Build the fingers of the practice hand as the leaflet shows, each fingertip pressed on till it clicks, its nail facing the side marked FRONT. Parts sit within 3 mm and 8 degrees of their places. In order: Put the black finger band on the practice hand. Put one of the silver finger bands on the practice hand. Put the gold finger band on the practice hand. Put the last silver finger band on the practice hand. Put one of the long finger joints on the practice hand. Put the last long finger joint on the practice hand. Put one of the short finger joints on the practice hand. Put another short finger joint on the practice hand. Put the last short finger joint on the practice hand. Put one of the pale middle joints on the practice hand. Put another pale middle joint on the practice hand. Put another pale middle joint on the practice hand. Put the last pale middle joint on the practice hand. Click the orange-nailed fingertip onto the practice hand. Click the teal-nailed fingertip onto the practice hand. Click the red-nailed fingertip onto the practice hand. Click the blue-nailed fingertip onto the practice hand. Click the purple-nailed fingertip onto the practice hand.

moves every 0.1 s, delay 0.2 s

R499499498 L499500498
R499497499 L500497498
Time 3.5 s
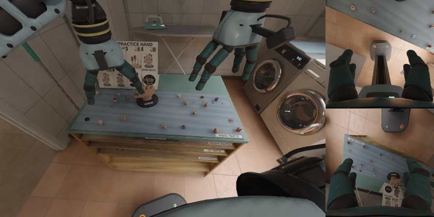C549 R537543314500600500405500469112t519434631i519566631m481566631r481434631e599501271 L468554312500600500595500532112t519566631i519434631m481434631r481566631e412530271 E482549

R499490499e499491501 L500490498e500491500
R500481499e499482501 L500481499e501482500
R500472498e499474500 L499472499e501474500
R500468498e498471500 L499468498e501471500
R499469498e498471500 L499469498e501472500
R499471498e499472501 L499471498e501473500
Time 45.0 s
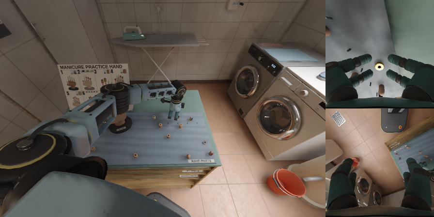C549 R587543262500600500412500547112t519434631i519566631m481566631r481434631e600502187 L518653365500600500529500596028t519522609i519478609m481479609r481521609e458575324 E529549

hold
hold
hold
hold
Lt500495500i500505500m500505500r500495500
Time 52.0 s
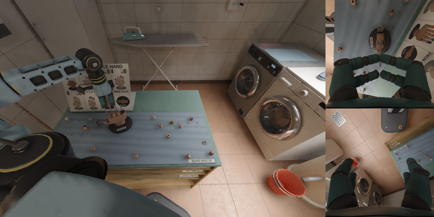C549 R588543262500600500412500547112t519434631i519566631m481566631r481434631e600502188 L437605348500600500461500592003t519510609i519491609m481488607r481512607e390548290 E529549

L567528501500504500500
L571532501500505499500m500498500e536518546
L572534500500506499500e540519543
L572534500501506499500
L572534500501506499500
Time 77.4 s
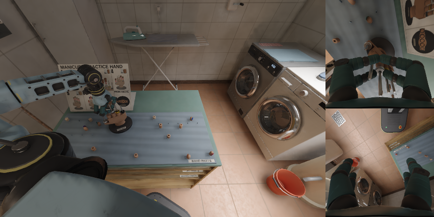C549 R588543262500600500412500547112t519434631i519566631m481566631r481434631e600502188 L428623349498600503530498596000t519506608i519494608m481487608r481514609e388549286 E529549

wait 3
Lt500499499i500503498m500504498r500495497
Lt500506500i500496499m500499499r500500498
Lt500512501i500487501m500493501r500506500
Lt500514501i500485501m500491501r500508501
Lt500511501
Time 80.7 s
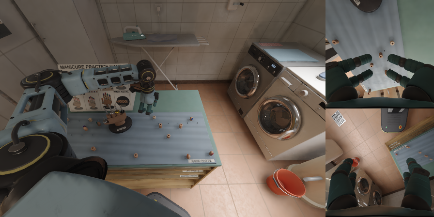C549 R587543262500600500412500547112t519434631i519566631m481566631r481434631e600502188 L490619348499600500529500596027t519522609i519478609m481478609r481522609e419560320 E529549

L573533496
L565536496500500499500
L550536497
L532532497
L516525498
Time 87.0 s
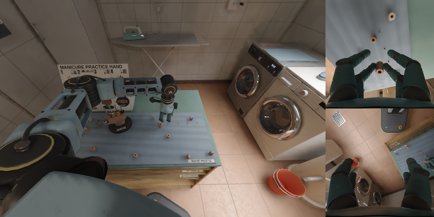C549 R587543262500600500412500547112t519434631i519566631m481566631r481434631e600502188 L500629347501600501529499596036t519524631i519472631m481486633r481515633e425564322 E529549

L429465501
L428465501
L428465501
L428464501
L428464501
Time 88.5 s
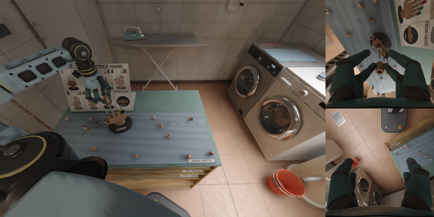C549 R588543262500600500412500547112t519434631i519566631m481566631r481434631e600502188 L428598349501600500529500596036t519524631i519472631m481486633r481515633e388548284 E529549

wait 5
L501499498
hold
L501499498
hold
hold
L501503498
L501506498
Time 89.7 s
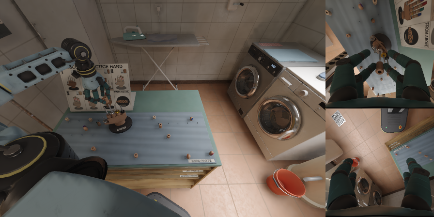C549 R588543262500600500412500547112t519434631i519566631m481566631r481434631e600502188 L428598349500600500529500596036t519524631i519472631m481486633r481515633e387548284 E529549

L501508498
L500508499
L500508499
L500509499
L500512499
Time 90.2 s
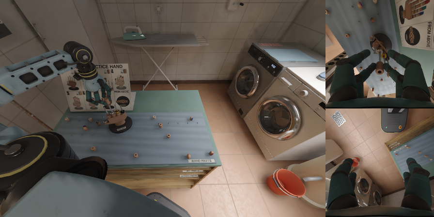C549 R588543262500600500412500547112t519434631i519566631m481566631r481434631e600502188 L428601349500600500529500596036t519524631i519472631m481486633r481515633e387548284 E529549

L500515499
L500521499
L501526498
L501528498
L501526498
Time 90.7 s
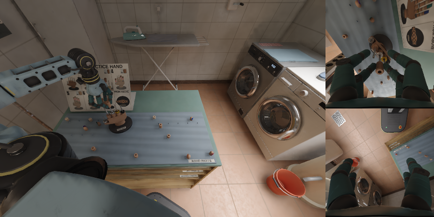C549 R588543262500600500412500547112t519434631i519566631m481566631r481434631e600502188 L428609349500600500529500596036t519524631i519472631m481486633r481515633e388548285 E529549

L500521498
L501515498
L501509498
hold
hold
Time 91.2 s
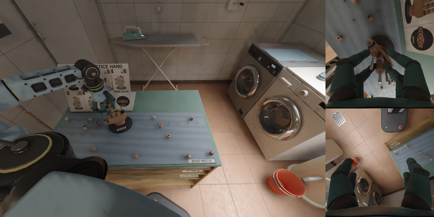C549 R588543262500600500412500547112t519434631i519566631m481566631r481434631e600502188 L428617349500600500529500596036t519524631i519472631m481486633r481515633e388548285 E529549

hold
Lm500507498r500493498
L500499499m500502499r500497499
L500494499t500501500i500499500m500499500r500501500
L500488499t500504500i500496500m500497500r500503500
L501477498t500503500i500497500m500496500r500504500
L501468498t500499500i500501500
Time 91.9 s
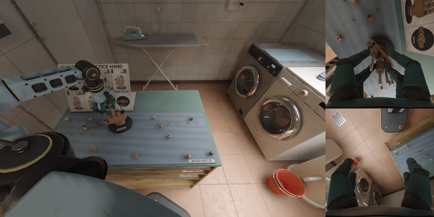C549 R588543262500600500412500547112t519434631i519566631m481566631r481434631e600502188 L428616349500600500529500596038t519525631i519471631m481484633r481517634e388548285 E529549

L500461498i500505500m500492499r500508499
L500458499i500506500m500492498r500507498
L500461499m500494498r500505498
L500468499m500498499r500501499
L500480499m500500499r500500499
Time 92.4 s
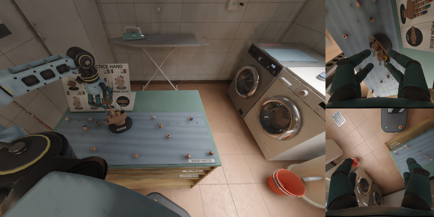C549 R588543262500600500412500547112t519434631i519566631m481566631r481434631e600502188 L428602349500600500529500596034t519525631i519475631m481476632r481525632e387547284 E529549

hold
L500496499
Lr500499500
hold
hold
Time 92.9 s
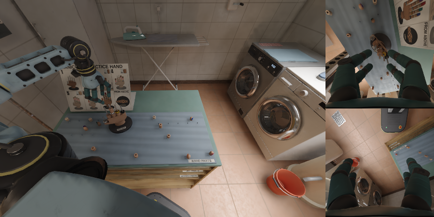C549 R588543262500600500412500547112t519434631i519566631m481566631r481434631e600502188 L428597349500600500529500596033t519524631i519476631m481476631r481524631e388547284 E529549

B499503505
B496511518
B492521536
B488529551
B486534558
B486534558
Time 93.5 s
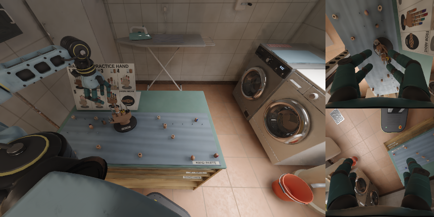C549 R587544262499600500412499547112t519434631i519566631m481566631r481434631e596501191 L427596349499600500529500596033t519524631i519476631m481476631r481524631e382547282 E529549

B489529550
B492520535
B496509516
hold
hold
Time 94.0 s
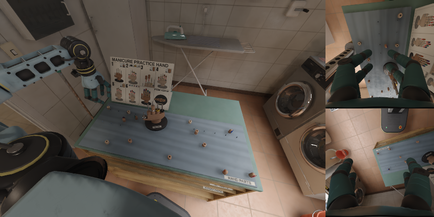C549 R589543262500600499412501547112t519434631i519566631m481566631r481434631e603502187 L429597349501600500529500596033t519524631i519476631m481476631r481524631e390547284 E529549

hold
hold
hold
hold
hold
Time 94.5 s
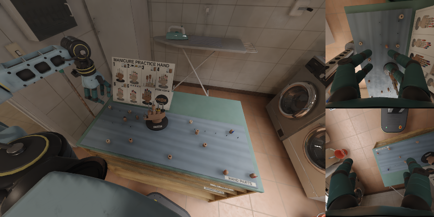C549 R588543262500600499412500547112t519434631i519566631m481566631r481434631e600501188 L428597349500600500529500596033t519524631i519476631m481476631r481524631e387547284 E529549

hold
hold
hold
hold
L509500495
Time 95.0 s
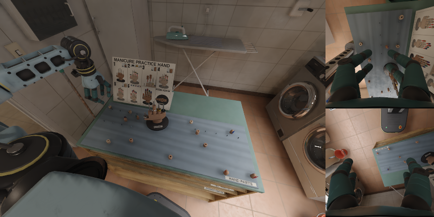C549 R588543262500600500412500547112t519434631i519566631m481566631r481434631e600502188 L428597349500600500529500596033t519524631i519476631m481476631r481524631e387547284 E529549

L522501491
L540504486
L555508481500501500500
L566513477
L572517474
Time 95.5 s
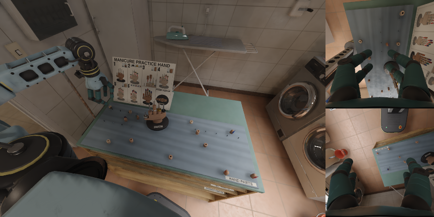C549 R588543262500600500412500547112t519434631i519566631m481566631r481434631e600501188 L436598347500600500529500596033t519524631i519476631m481476631r481524631e389548288 E529549

L575521473500501499500
L577523473500502499500
L578525475
L578525478500502499500e551522549
L579526482e558521547
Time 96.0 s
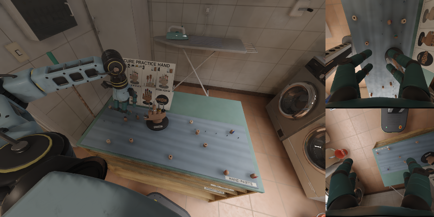C549 R588543262500600500412500547112t519434631i519566631m481566631r481434631e600501188 L466606337499600500531500595033t519524631i519476631m481476631r481524631e400554305 E529549

L579526486500502499500
L580526491500502499500
L580526495
L581526499501502499500
L580526503
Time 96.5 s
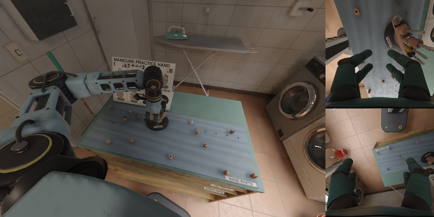C549 R587543262500600500412500547112t519434631i519566631m481566631r481434631e600501188 L498616332499600499533501594032t519524631i519476631m481476631r481524631e426563322 E529549

L580526507
L578527509501501498500
L572530509
L562532508501501498500
L543532505
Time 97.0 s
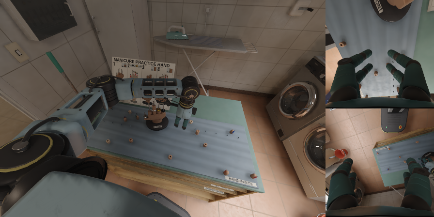C549 R587543262500600500412500547112t519434631i519566631m481566631r481434631e600501188 L530627335499600499535501594032t519524631i519476631m481476631r481524631e458570326 E529549

L525529503
L510519502
L502510502
hold
hold
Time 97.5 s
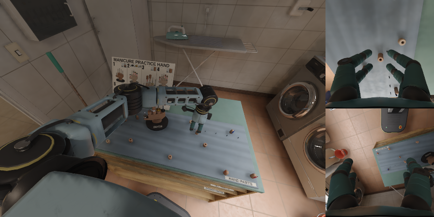C549 R587543262500600500412500547112t519434631i519566631m481566631r481434631e599502188 L545638337500600499536501593032t519524631i519476631m481476631r481524631e470573322 E529549

L499500500
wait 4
L498499500
hold
L498500500
hold
hold
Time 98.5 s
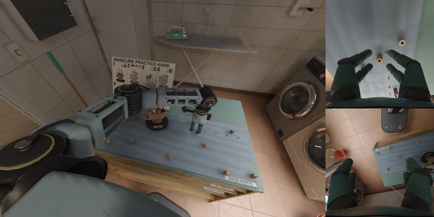C549 R587543262500600500412500547112t519434631i519566631m481566631r481434631e600502188 L545639337500600500536500593032t519524631i519476631m481476631r481524631e470573322 E529549

L498507499
L498514499500501500500
L498521499
L499522500
L499520500
L499515500501500500500
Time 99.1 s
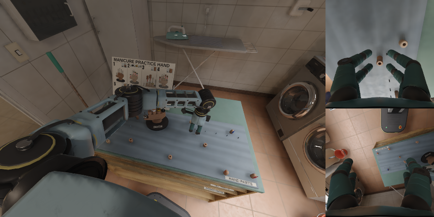C549 R587543262500600500412500547112t519434631i519566631m481566631r481434631e600502188 L544644337500600500537500593032t519524631i519476631m481476631r481524631e471576321 E529549

L499511499
L499508499
hold
hold
hold
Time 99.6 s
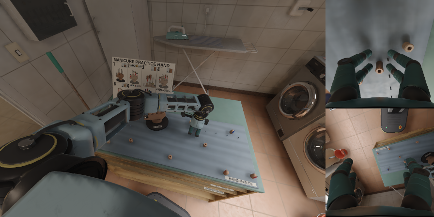C549 R587543262500600500412500547112t519434631i519566631m481566631r481434631e600502188 L544650337500600500537500593032t519524631i519476631m481476631r481524631e472578320 E529549

hold
Lm500508500r500492500
Lm500505502r500494502
Lm500505502r500494501
Lm500506501r500493500
Lm500508500r500491499
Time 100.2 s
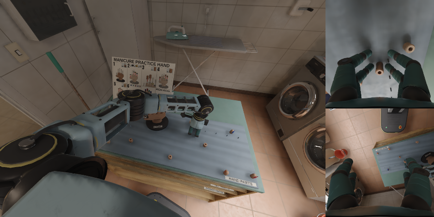C549 R587543262500600500412500547112t519434631i519566631m481566631r481434631e600502188 L544650337500600501537500593032t519524631i519476631m481480632r481519632e472578320 E529549

Lm500509499r500491499
Lm500510498r500490498
Lm500510497r500490497
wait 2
L498493500
L497484500
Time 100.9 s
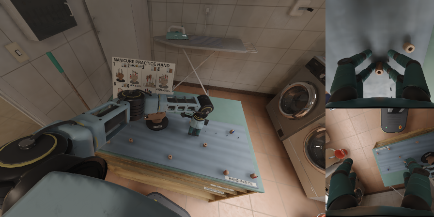C549 R587543262500600500412500547112t519434631i519566631m481566631r481434631e600502188 L544650337500600501537500593032t519524631i519476631m481484633r481514633e472578320 E529549

L493470501500499500500
L486458502500498500500
L472447506500496500500
L459441509499494500500
L448439512499491500500
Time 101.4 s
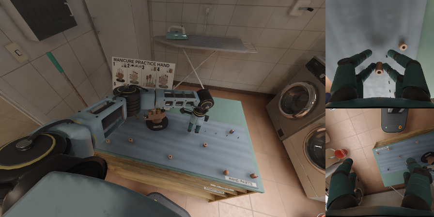C549 R587543262500600500412500547112t519434631i519566631m481566631r481434631e599502188 L541638338500600501535499594032t519524631i519476631m481484633r481514633e465573323 E529549

L443439512499490500500
L440440512499489501500
L439441513499489501500
L437444514499489501500
L434448514499489501500
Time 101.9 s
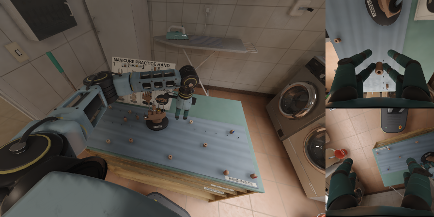C549 R587543262500600500412500547112t519434631i519566631m481566631r481434631e600502188 L519614343501600501522499598032t519524631i519476631m481484633r481514633e443563327 E529549

L430455515499489501500
L426465516499490501500
L427480517499491501500
L432495516499493501500
L447508512499495502500
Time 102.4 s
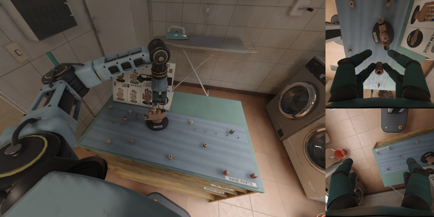C549 R587543262500600500412500547112t519434631i519566631m481566631r481434631e600502188 L491597349501600501507499600032t519524631i519476631m481484633r481514633e421556321 E529549

L465515507500497501500
L482513503
hold
hold
hold
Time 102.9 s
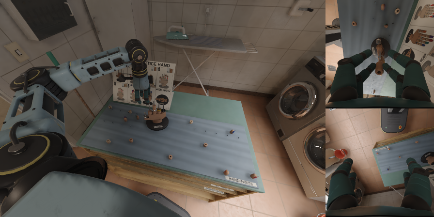C549 R588543262500600500412500547112t519434631i519566631m481566631r481434631e600501188 L477601352501600500503500600032t519524631i519476631m481484633r481514633e411556315 E529549

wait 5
L501500498
hold
hold
hold
L500502499
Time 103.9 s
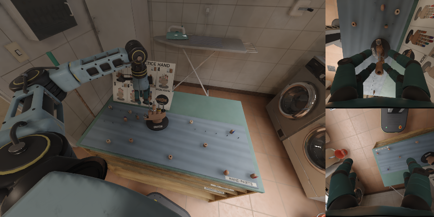C549 R587543262500600500412500547112t519434631i519566631m481566631r481434631e600502188 L477601352500600500503500600032t519524631i519476631m481484633r481514633e411556315 E529549

L500505500
L500508500
L500509500
L500509499
L500509499
L500511499
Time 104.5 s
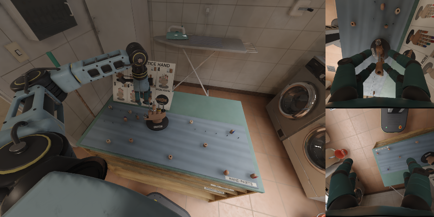C549 R587543262500600500412500547112t519434631i519566631m481566631r481434631e600501188 L477604353500600500503500600032t519524631i519476631m481484633r481514633e411557315 E529549

L500515499e500500500
L500521499
L500526499
L500528499
L500527498
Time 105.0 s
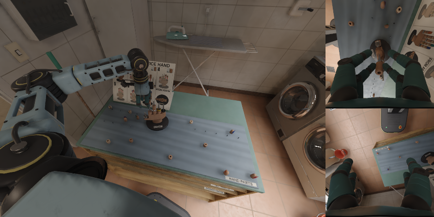C549 R588543262500600500412500547112t519434631i519566631m481566631r481434631e600502188 L477610353500600500503500600032t519524631i519476631m481484633r481514633e411558315 E529549

L500522499
L500516498
L500509499
hold
hold
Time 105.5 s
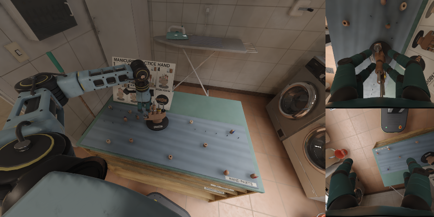C549 R588543262500600500412500547112t519434631i519566631m481566631r481434631e600502188 L477620353500600500503500600032t519524631i519476631m481484633r481514633e411560314 E529549

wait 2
Lm500505499r500495499
L500498499m500501500r500501500
L500494499t500502500i500498500m500498500r500502500
L500487499t500505500i500495500m500496499r500504499
L500477499t500502500i500498500m500496499
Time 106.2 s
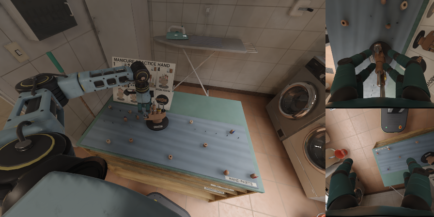C549 R588543262500600500412500547112t519434631i519566631m481566631r481434631e600502188 L477620353500600500503500600033t519525631i519476631m481483634r481516634e411560314 E529549

L500467498t500498500i500501500m500495499r500504499
L500461498i500503500m500492499r500509499
L499459497m500495499r500507499
L494468493500502501500m500497499
L489482487499505501500m500500499r500501499
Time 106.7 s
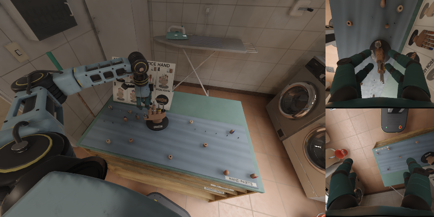C549 R587543262500600500412500547112t519434631i519566631m481566631r481434631e600502188 L477608353501600501503499600033t519525631i519475631m481476632r481523632e410557315 E529549

L481502478499511501500
L473520470499517500500
L466535464500524500500
L463545460500530500500
L462551457500534500500
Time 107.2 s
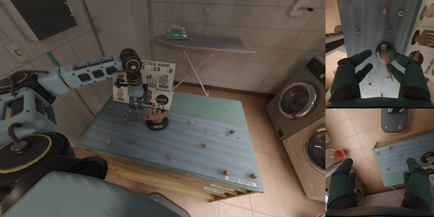C549 R587543262500600500412500547112t519434631i519566631m481566631r481434631e600502188 L469609344500600501520499598032t519524631i519476631m481476631r481524631e402555307 E529549

L463553457499534500500
L468553462499530500500
L474550468499524500500
L482542478500516500500
L490532487500510500500
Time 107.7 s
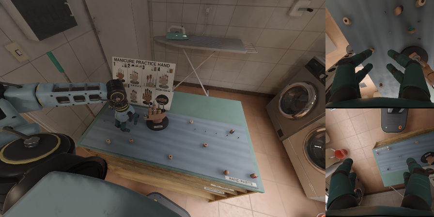C549 R588543262500600500412500547112t519434631i519566631m481566631r481434631e600502188 L456631329500600500559500580032t519524631i519476631m481476631r481524631e392551294 E529549

L495520494
hold
hold
hold
hold
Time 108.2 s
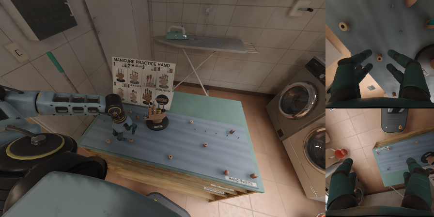C549 R588543262500600500412500547112t519434631i519566631m481566631r481434631e600501188 L453639325500600500566500575032t519524631i519476631m481476631r481524631e391552293 E529549

hold
L500499499
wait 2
L500507499
L500515499
L500521499
L500522499
L500519499501499500500
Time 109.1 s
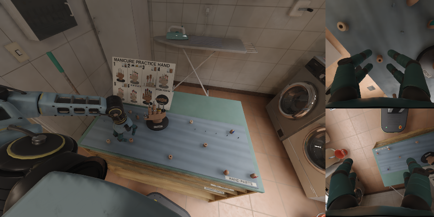C549 R588543262500600500412500547112t519434631i519566631m481566631r481434631e600502188 L453643325500600500566500575032t519524631i519476631m481476631r481524631e392553295 E529549

L500515499
L500511499
L500508499
hold
L500502499
